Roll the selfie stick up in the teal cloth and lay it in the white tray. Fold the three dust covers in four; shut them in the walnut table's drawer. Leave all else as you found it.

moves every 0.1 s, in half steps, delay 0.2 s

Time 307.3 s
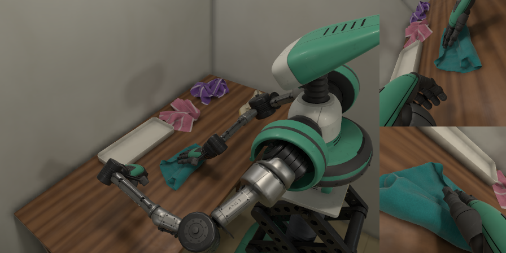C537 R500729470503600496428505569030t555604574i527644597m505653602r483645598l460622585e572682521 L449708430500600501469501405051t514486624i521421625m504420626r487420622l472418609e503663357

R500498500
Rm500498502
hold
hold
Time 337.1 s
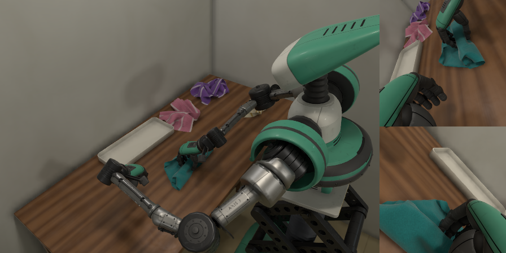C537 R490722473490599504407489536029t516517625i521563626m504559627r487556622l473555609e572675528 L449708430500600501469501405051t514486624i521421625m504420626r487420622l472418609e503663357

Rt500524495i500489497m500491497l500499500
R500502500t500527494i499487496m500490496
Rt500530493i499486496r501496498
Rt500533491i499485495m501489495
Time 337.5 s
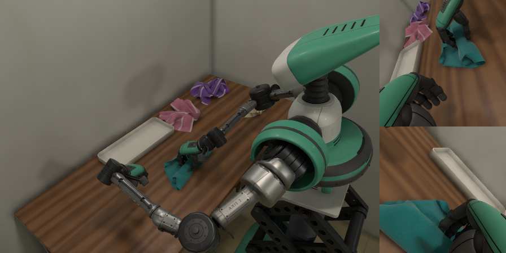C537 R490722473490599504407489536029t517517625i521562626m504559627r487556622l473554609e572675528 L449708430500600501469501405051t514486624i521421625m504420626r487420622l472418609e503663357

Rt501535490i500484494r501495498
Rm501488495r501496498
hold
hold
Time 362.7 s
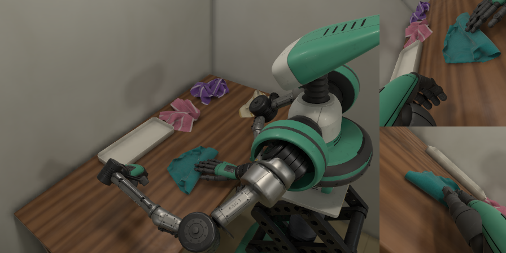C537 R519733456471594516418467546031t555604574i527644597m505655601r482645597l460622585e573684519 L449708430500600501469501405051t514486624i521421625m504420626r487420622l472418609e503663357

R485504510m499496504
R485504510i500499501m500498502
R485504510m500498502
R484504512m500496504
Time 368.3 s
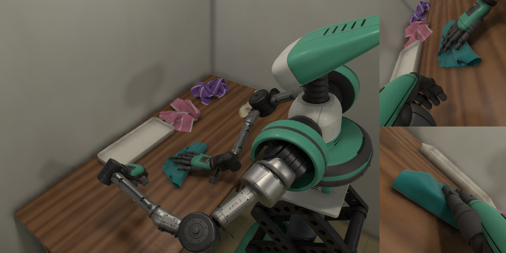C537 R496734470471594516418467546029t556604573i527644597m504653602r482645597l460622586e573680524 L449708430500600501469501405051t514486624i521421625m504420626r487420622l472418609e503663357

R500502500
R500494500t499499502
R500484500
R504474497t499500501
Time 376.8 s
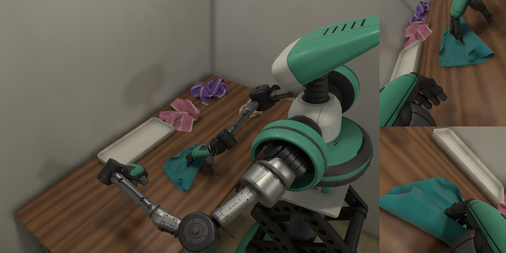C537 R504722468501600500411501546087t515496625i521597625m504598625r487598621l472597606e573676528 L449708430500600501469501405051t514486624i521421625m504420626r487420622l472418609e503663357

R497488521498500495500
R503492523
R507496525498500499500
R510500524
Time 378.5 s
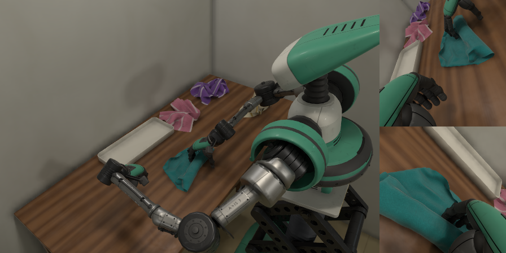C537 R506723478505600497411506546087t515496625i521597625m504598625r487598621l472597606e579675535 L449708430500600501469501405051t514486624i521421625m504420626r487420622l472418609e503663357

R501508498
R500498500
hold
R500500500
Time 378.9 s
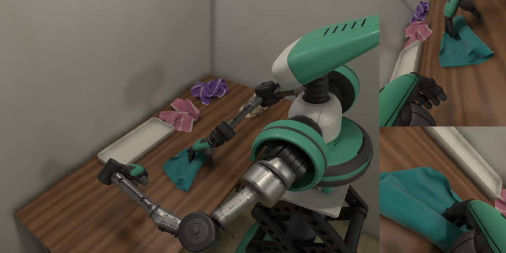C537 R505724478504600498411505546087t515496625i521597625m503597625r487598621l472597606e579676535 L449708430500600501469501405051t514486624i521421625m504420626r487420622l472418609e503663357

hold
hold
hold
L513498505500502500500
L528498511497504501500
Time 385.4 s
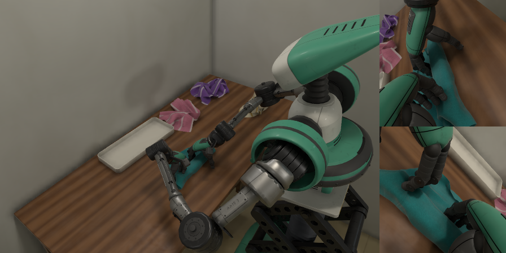C537 R506724478505600498411505546087t515496625i521597625m504598625r487598621l472597606e579676535 L482718454496600492453491412051t514486624i522421626m504420625r487420622l472418609e504672363

hold
hold
hold
R499492502
R498486503
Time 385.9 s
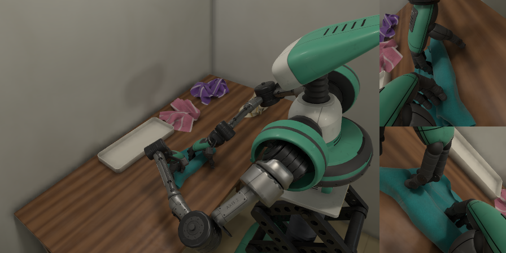C537 R506723478505600498411505546087t515496625i521597625m504598625r487598621l472597606e579676535 L481718455496600492453491412051t514486624i521420626m504420625r487420622l472418609e503673364

R502478505503502504500
R509474508503504506500 Li500499499
R518472508505506507500
R526472508505506507500
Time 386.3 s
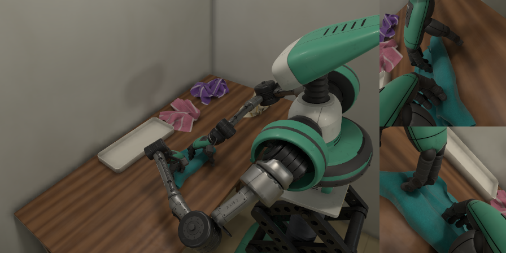C537 R506720479503600499412503547087t515496625i521597625m504598625r487598621l472597606e579675535 L481718455496600492453491412051t514486624i521420626m504420625r487420622l472418609e503673364

R524476507504506509500
R519482506503506506500 Li499500501
R512488502503504504500
R506494501
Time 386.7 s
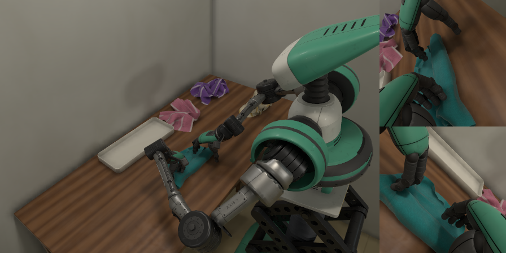C537 R511714481496600502414496551087t515496625i521597625m504598625r487598621l472597606e581674538 L481718455495600492453490412051t514486624i521420625m504420625r487420622l472418609e503673364

hold
hold
hold
Rt505503501i500503499
Rt531520500i501513496m500509500r500504500
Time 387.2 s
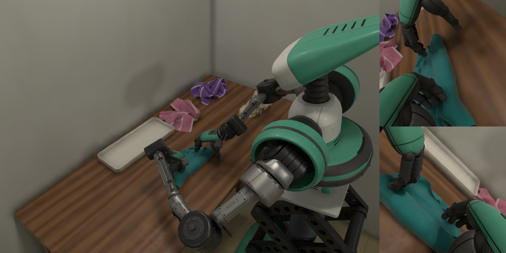C537 R512713481495600503415495552087t515496625i521597625m504598625r487598621l472597606e582674538 L481718455495600492453491412051t514486624i521421625m504420625r487420622l472418609e503673364

Rt554548488i503527488m500524498r499516497l498506497 Li501500500
Rt552573469i505536480m500545485r497527491l493515491
Rt519582454i504530478m500540482r496534484l490521484
Rt489562462i503518484m501525484r496529481l491520483
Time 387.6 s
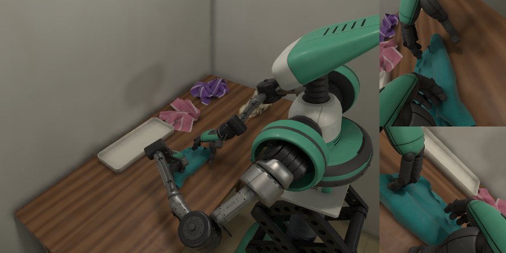C537 R512713481495600503415495552075t559526621i523617618m504615624r487608620l471600605e582674538 L481718455495600492453491412051t514486624i521421625m504420625r487420622l472418609e503673364

Rm501510491r498518486l495511489
Rt486513493i501506493m500507493r499509491 Li499500500
Rt492505498i500504496l499502497
R504502497502500501500i500503496l499502497
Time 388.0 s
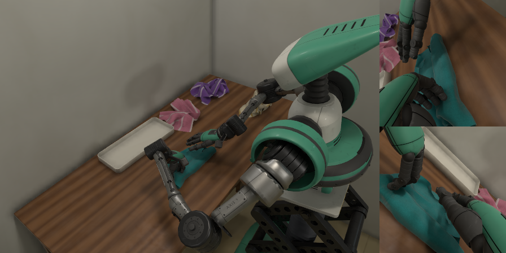C537 R512713481495600503415495552030t562599577i526639602m505650606r483643600l461620589e582674538 L481718455495600492453491412051t514486624i522421625m504420625r487420622l472418609e503673364

R510508494504500505500t497502499i500503496
R518516489506502510500
R524522486508502514500i500501499
R530526483511502518500t501500499e502512492
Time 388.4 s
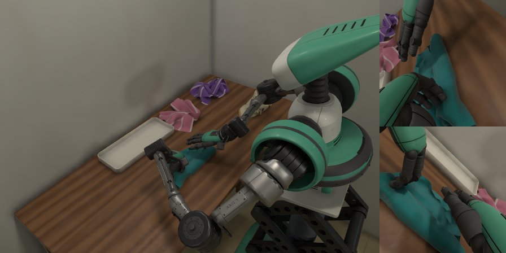C537 R513714480493600505415491552030t556603575i527644597m504654602r482645597l461620589e582675538 L481718455495600492453491412051t514486624i521421625m504420625r487420622l472418609e503673364

R532530479513502519500i500499501
R532530479511502518500t499500500
R529530482510502515500t499500500
R521528487508502511500 Li500500501
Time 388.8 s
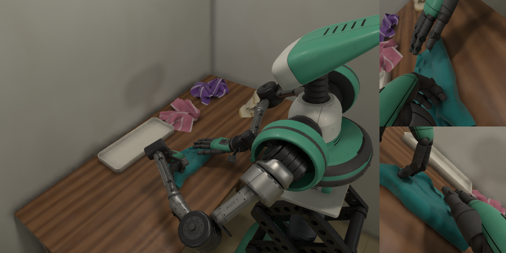C537 R520721476479597514419474552030t556604574i527643597m504654602r482645597l461620589e583679535 L481718455495600492453491412051t514486624i521421625m504420625r487420622l472418609e503673364

R514526492505500507500
R507520495503500504500
R503510499
R499504502
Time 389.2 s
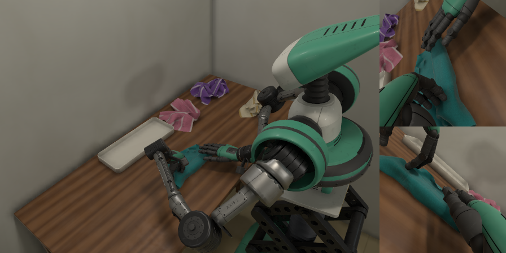C537 R523726474473594518421467552030t555604574i527643597m504654602r482645597l461620589e584682533 L481718455495600492453491412051t514486624i521421626m504420625r487420622l472418609e503673364

hold
Li500500499
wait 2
R500502500
R500504500
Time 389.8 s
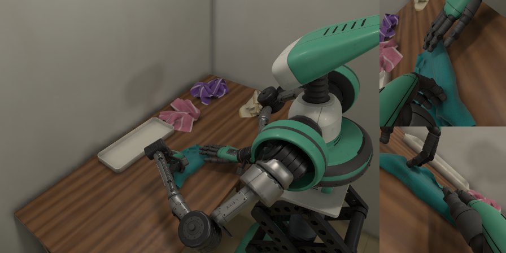C537 R523727474473594518421467552030t555604574i527643597m504654602r482645597l461620589e584683533 L481718455495600492453491412051t514486624i521421625m504420625r487420622l472418609e503673364

R500508500
R500510500
R500510500
R500510500e498498499 Li499500501
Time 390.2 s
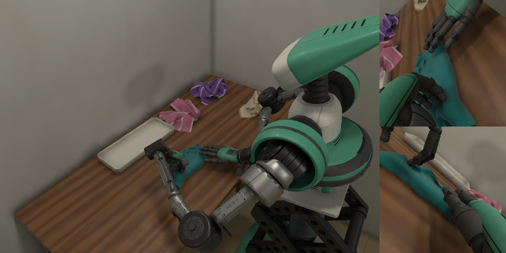C537 R523728474473594518421467552030t555604574i527643597m504654602r482645597l461620589e584683533 L481718455495600492453490412051t514486624i521421625m504420625r487420622l472418609e503673364

R500512500e498498499
R500512500e498502499
R500512500e501504498
R500510500 Li500499500
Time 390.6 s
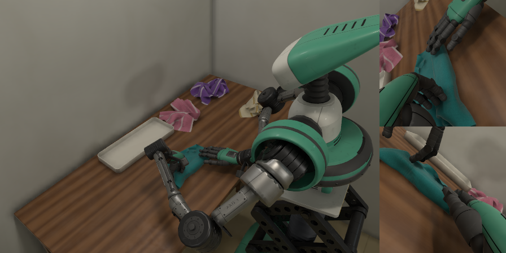C537 R523731474473594518421467552030t555604574i527643597m504654602r482645597l461620588e584683533 L481718455495600492453491412051t514486624i521421626m504420625r487420622l472418609e503672364

R500510500
R500512500
R500512500m500498502
R500498500 L500500500500500500500
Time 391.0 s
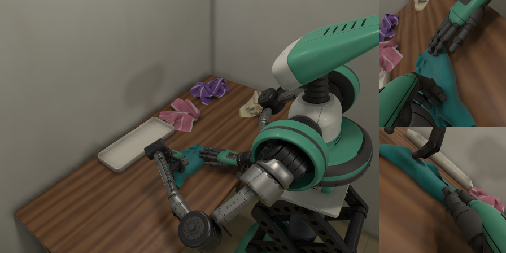C537 R523733474472594518421467552031t555604574i527644596m504655600r482645597l461621588e585684532 L481718455495600492453491412051t514486624i521421626m504420625r487420622l472418609e503673364

Rm501497504r500498502l499502497
Ri500498502m501497504
Ri500499501
Rm500497504
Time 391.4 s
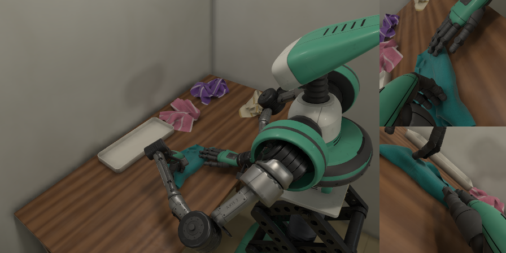C537 R523733474472594519421467552031t555604574i527644596m504655600r482645597l461621588e585684532 L481718455496600492453491412051t514486624i521421626m504420625r487420622l472418609e503673364

hold
Rm500496504 Li501500499
hold
Rm500497503
Ri501500501m500496503
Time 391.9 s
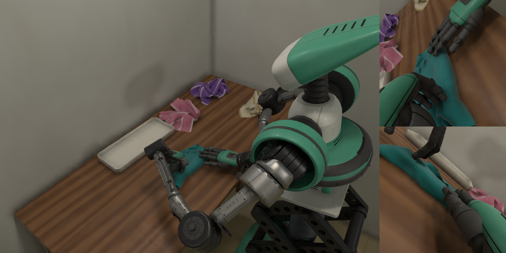C537 R523733474472594519421466552030t555604574i526643597m504654601r482644598l460620588e585684532 L481718455495600492453491412051t514486624i521421625m504420625r487420622l472418609e503673364

R499504502m500496504 Li499500501
R493504505
R489502508i500501499
R486504508i500501498
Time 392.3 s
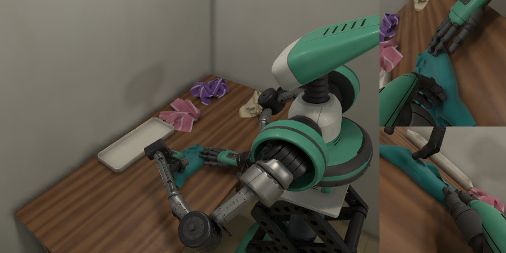C537 R523733474472594519421466552030t555604574i527644597m504654601r482645597l460620588e585684532 L481718455495600492453490412051t514486624i521420625m504420625r487420622l472418609e503673364

R486504508
R488504509m501497504
R487504511i500501498r500500501
R485504510i500500499 Li501500499
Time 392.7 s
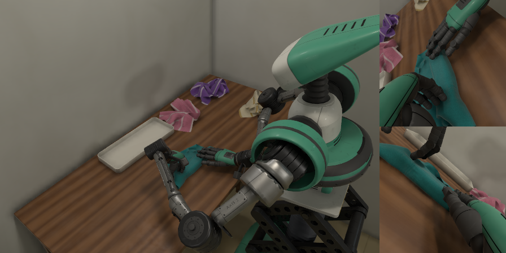C537 R521733476472594519421466552030t555604574i527644596m504652602r482645597l460620588e585683533 L481718455495600492453491412051t514486624i521421626m504420625r487420622l472418609e503673364

R486504508i500499500
R486504508i500500499m500499501
R486504508i500499500m500500499
R488504509i500500498m500501499
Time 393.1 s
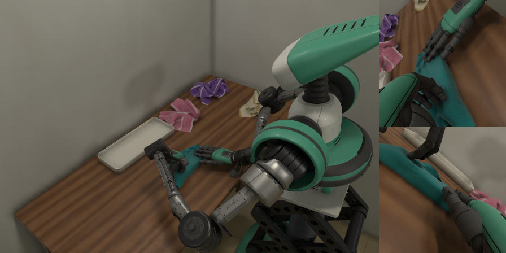C537 R518733478472594519421466552029t555604574i527644597m505651605r482645598l460621588e585683533 L481718455495600492453491412051t514486624i521421625m504420625r487420622l472418609e503673364

R487504511i500499499m500502498 Li500500501
R485504510i500501497m499502498
R485504510i500500497
R485504510i501502495
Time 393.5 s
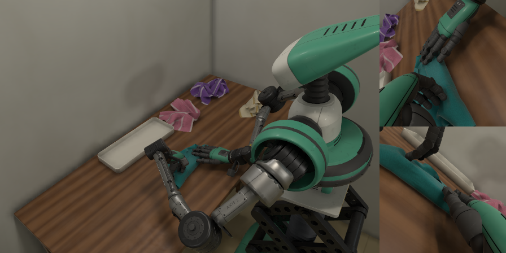C537 R515733479472594519421466551029t555604574i527644597m505652603r482645598l460621588e585682534 L481718455495600492453491412051t514486624i521420625m504420625r487420622l472418609e503673364

R488502509i501502495
Ri500500501r500499500
Ri500498504
R500500500r500500499 Li499500500
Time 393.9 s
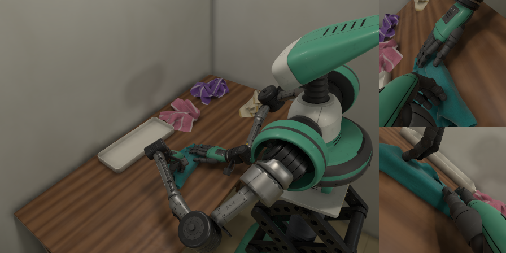C537 R512734481472594518421467552031t555604574i527645593m504653602r482645597l460621588e585682534 L481718455495600492453491412051t514486624i521421626m504420625r487420622l472418609e503673364

Rr500501499
R500498500 L500496500
R500494500l500502497 L498490499
R500490500 L496482495
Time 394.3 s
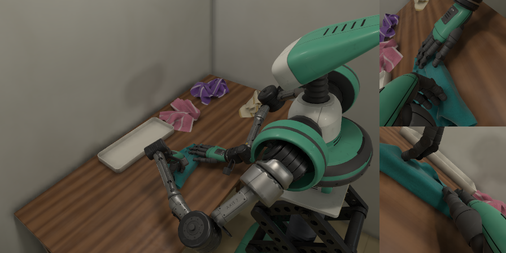C537 R512734482473594518421467552030t555604574i527643596m504653602r482645597l460621588e585681534 L481718455495600492453491412051t514486624i521421626m504420625r487420622l472418609e503673364

R500486500 L492478493
R500484500 L485476489501498498500
R500482500 L478478486503496499500
R501482498 L470482483503496499500
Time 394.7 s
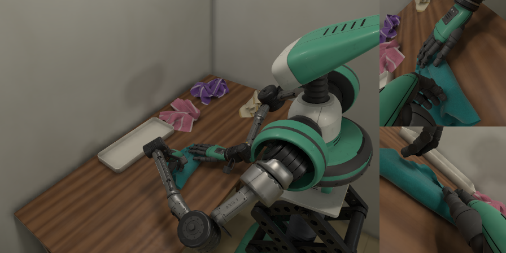C537 R512732482473594518421467552030t555604574i527643597m504653602r482645597l461621588e585681535 L480715454495600492453490412051t514486624i520421626m504420625r487420622l472418609e503671364

R501484498 L465488480503494499500
R499486493 L460490477503494499500
R498488487 L458492476503494499500
R499492481498498499500e486496492 L458494476504494497500
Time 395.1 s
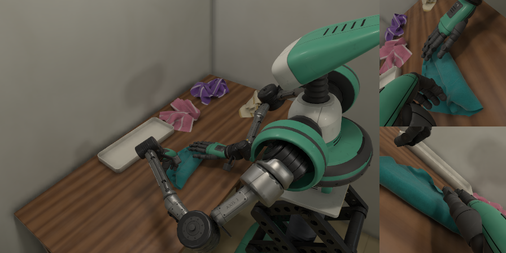C537 R512728481473594518421467552030t555604574i527643597m504653602r482645597l461621588e584680535 L474711451496600494456493411051t514486624i520421626m504420625r487420622l472418609e503669362

R499494477498496499500 L458494476504494497500
R499496474 L457494478503494499500
R499498474500498500500 L457494478503492499500
R497496473498496499500 L460492477503492499500
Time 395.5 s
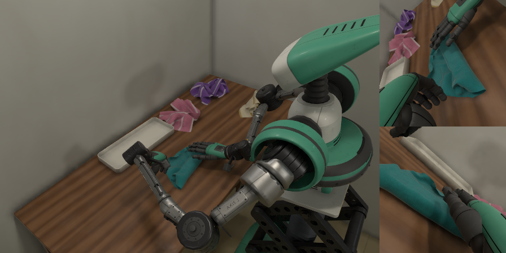C537 R512726478473595517420468551030t555604574i527643597m504653602r482645597l461621588e582680534 L464709446498600496460496409051t514486624i520421626m504420625r487420622l472418609e502668361

R497496473 L460492477503494499500
R497498473 L460494477503494499500
R495500472500498500500 L462496481504494500500
R493500468 L470496483
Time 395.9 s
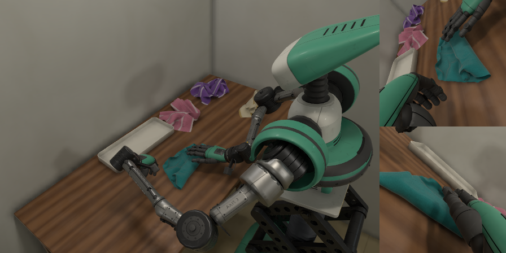C537 R511726472473595516419469549030t555604574i527643597m504653602r482645597l461621588e579681530 L455708441499600498465498406051t514486624i520421626m504420625r487420622l472418609e502667362

R490504469500498500500e481502476 L477494487502498501500
R489504475 L484496491500498500500
R490504485 L491498495500498500500
R495502493
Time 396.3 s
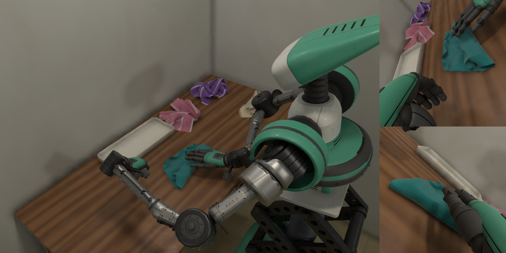C537 R509726465473595516418469548030t555604574i527643597m504653602r482645597l461621588e576683525 L448707437500600501468500405051t514486624i520421626m504420625r487420622l472418609e501667363

R499500497
L500500500
hold
hold
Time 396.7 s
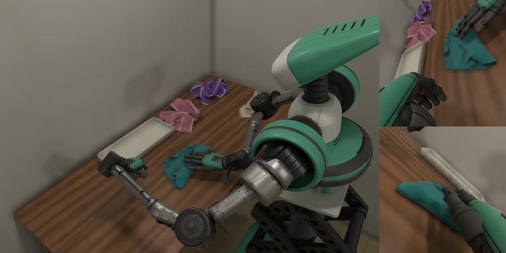C537 R508727463473595515418469548030t555604574i527643597m504653602r482645597l461621588e574683523 L447707437500600501469500405051t514486624i520421626m504420625r487420622l472418609e501667363

R500500500
R500504500
R500508500
R500508500
R501510498
R501510498
